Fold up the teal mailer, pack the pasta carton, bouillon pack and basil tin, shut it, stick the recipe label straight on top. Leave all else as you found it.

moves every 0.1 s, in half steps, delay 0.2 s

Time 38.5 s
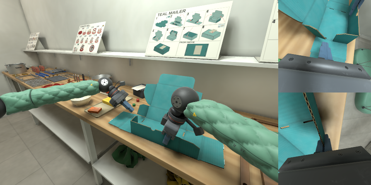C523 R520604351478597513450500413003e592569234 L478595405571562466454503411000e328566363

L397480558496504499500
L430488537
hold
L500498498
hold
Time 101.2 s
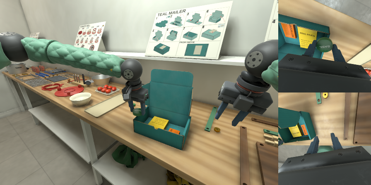C523 R567570339491596525584521451040e574552204 L497586377508599515413499550052e371506383

L558508520
L526504516
hold
hold
hold
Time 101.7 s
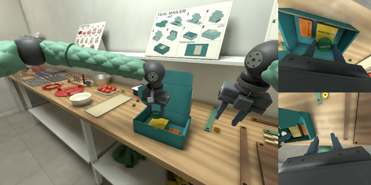C523 R567570339491596525585521451040e574552204 L513588377508599515413500550052e383510380

L503510505
L509528511
L507558509
L502576502500502498500
L498562500
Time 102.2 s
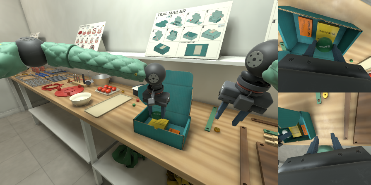C523 R567570339491596525584521451040e574552204 L515592379508599515413500550052e386514380

L496530499500500498510
L496506497500500500509
hold
hold
hold
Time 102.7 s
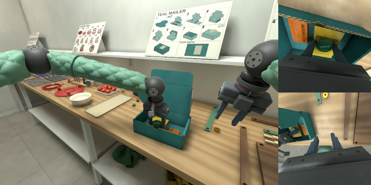C523 R567570339491596525585521451040e574552204 L515604379509598515414500551061e386519380

hold
R466508515501500490497 L498466500
R435520533503502482500 L492432497e501474494
R418526541503502476500 L469406492e480454499
R418526541505500477500 L439406487498496498492
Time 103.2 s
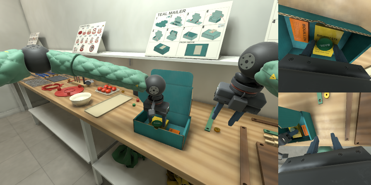C523 R561573343497597526585516450037e574553207 L515597379509598515414500551061e385515380

R420524539505500478500 L412430508491484491500
R426528538505502480500 L397460530482472483483
R449546535506502483500 L388478549477464479500
R474562527506500487500 L390482551473460476494e360536533
R492542511505500495500 L414480551461456474500e377548525
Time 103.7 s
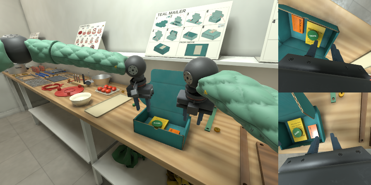C523 R542582353516594530586501449037e572557220 L493582383518598507407514534044e357510388

R498512500 L444474551447450474494
L464474554437446473500
R498498500 L474474559431446470496
L479472562430446470500
L489472561427446472500
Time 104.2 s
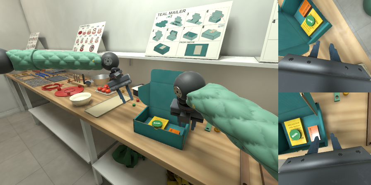C523 R541588355519593532586500449037e572559220 L478576397544587476411539477028e328525392

Re499506510 L519476555424452477500e498586502
L545482555420456481500e536588503
L561482553420460481500e554592502
L559484553422462481500
L547490525451476487500
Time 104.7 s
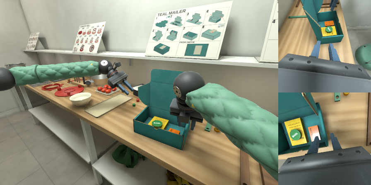C523 R541588355519593532586500450037e572559220 L485570413574549454440516421028e325546393

L537494495481490493500
L523492483
hold
L498498500
hold
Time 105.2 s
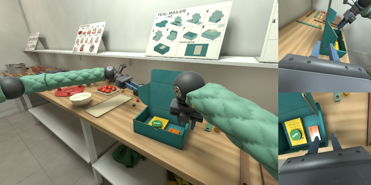C523 R541588355518593532586500450037e572559220 L493569415581534453450500414028e330553392

hold
hold
R501518504500500498497
R503542508500498498500
R505554511
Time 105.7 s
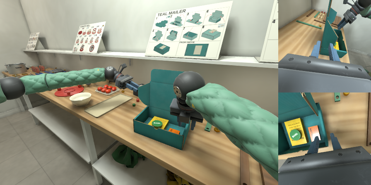C523 R542589355519593532586500450037e572560220 L493569415581534453450500414028e331553392

R505548511502500500463
R501528506
R498508500500500498500
hold
L503498496500500500503
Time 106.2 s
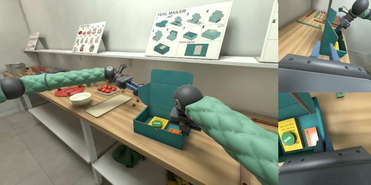C523 R543599357519593533587500450009e571564220 L493569415581534453450500414028e331553392

L523498483
L541496469500500502525
L547496456
L543496450500500500497e541498498
L547498452
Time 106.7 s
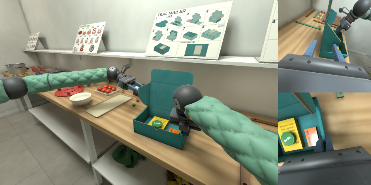C523 R543599357519593532587500450009e571564220 L500569410581535453450500414053e336553392

L554496461500500500474
L554498475
R498502500500498500500 L548496487500498498480
L533498495
R496502501500498500521 L514498500500500500500
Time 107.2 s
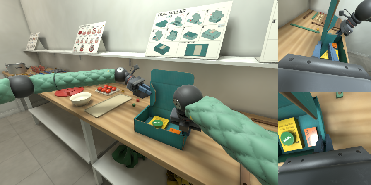C523 R543599357519593533586500449009e571563220 L514569402581534453450500414009e347552392

hold
L500496498
hold
R496486497500498500506
R493452491
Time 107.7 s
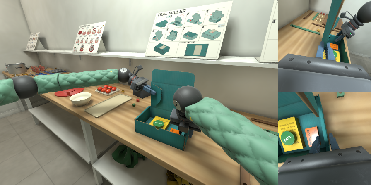C523 R543600358519593532587500450030e571563220 L516570402581534452449500414008e349552391

R494418483499504504504 L496494499
R514418472494522527500
R535436465487538553500
R551450469485548567500
R554456477486550571497
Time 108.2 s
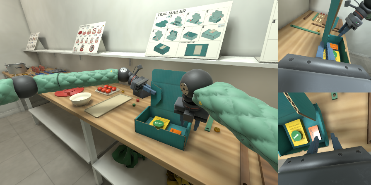C523 R546584352505596527578513438040e572558217 L516569402581534453450500414008e349552392

R552464491488550569500
R552468503490552569500
R553472511490552569497
R553472513490552569496
R543476526488548569500
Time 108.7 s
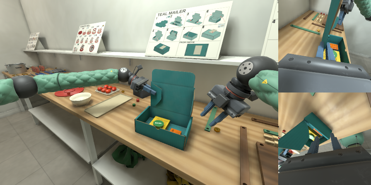C523 R561575351455586526522539410034e572561214 L516570402581535453450500414008e349552392

R532478543484544570500
R518480561480542572500
R508482570478538570500
R492486572479532562500e478532572
R476488567485526550503
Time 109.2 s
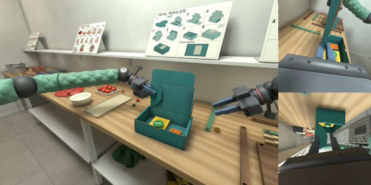C523 R570570363423550540463517409033e569569224 L516570402581534453450500414008e349552392

R459490551492514527500
R443494534497506510520
R437494519
R436498513502500498493
R437498519
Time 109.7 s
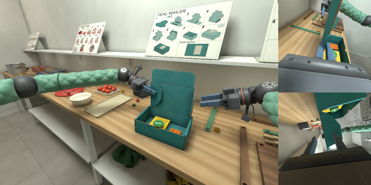C523 R559569376419535547450499413054e566574230 L516569402581534453450500414008e349552392

R441496530500500500469
R451496535
R463496535500500500481
R478498525
R488498514
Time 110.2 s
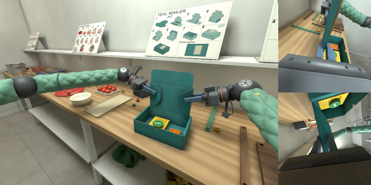C523 R546569383419535547450500413008e564576236 L516569402581534453449500414010e349552392

hold
hold
hold
R493498493500500500526
R496498483500500500534
R518498470
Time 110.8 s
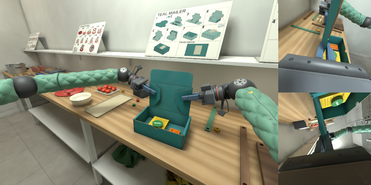C523 R545569385418534547450500413008e564576237 L516569402581534453450500414009e349552392

R548496462500500498535e506492489 L498498500500498500495
R571488466499500496500e506478499
R580476477495500491508
R572454508489500480500
R553430542482500467505
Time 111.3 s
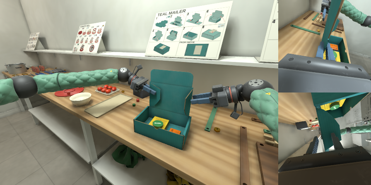C523 R559568377419537546450500413051e566572233 L516569402581534453450500414008e349552392

R518422559476500456500 L496500501
R490424559471500447505 L496504499
R464430556468500441500
R450434556464502436500
R432450553464502436500
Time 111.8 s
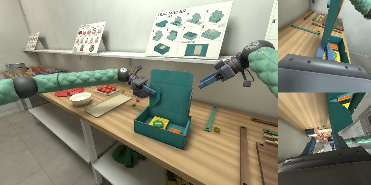C523 R563550391441574533451500413061e563545255 L516569402581534453450500414008e349552392

R418464551466500439500
R413478546470500443500
R409480542471500445500
R423484513478500458500
R442488484487500476500e476472525 L498504498
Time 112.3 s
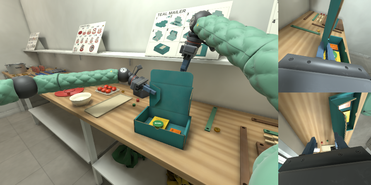C523 R543542404489599506450500413061e548522278 L516569402581534453450500414008e349552392

R459496460493500489500e501476490
R467502451e514486474
R470512453e515504478
R475520462
R480530471495500503500
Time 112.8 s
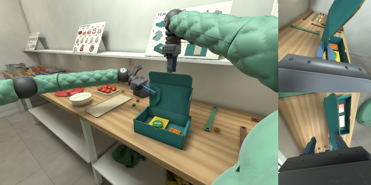C523 R532543396501600501450501413060e551515273 L515569401581534452449501414008e349552391

R483538475491500507500
R486542484487500508500
R491546491482500512497
R495548495469500520500e466506552
R496544499458500524487e448482565
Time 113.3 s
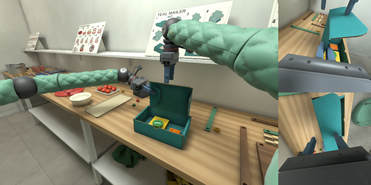C523 R529552390496600491450490414061e552521272 L516569402581534452449501414008e349552391

R494524497476500513500e462464541 L498504500500498502500
R491510493502500500500e492470501 L495504495500500502526
R493500489511500495500e501484494 L491502489
L486500488500498502534
L467496505
